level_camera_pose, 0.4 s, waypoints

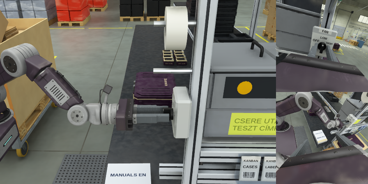R -386 281 485, 48 57 67, 87 -41 -28, 110. L 75 414 669, 100 -1 -4, -4 1 -100, 35. Camera 1773, -1 45 89, 100 2 0
R403570371548557567587459472110 L519603417600499496496501400035

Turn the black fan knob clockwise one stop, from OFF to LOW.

L509603418600499497497500400075
